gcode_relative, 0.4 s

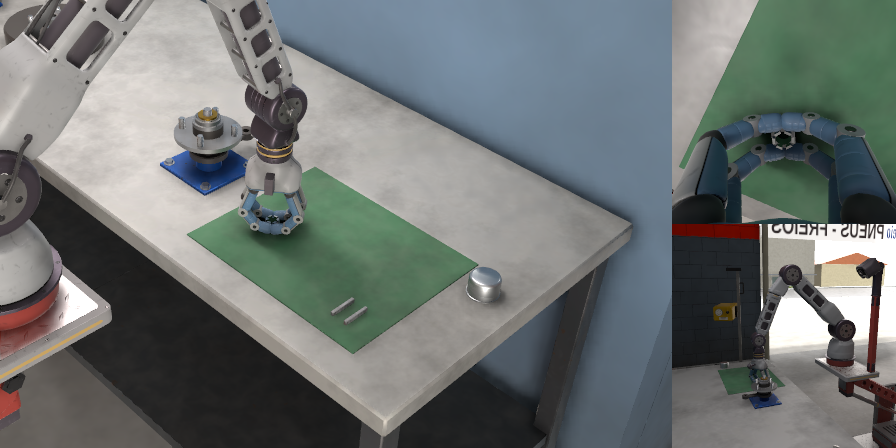R 730 -62 -1, -1 0 -100, 60 -80 -1, 0, tips 18 -7 130, 18 4 130, -18 6 131, -18 -5 131. Base. Camera -210 -1051 1049, 59 53 -61, 70 -72 5

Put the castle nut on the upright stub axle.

G91 G1 X0.0 Y0.0 Z5.9
M100 (thumb) 0.0 1.0 -0.4
M100 (middle) 0.0 -2.0 -1.0
M100 (ring) 0.0 1.2 -1.0
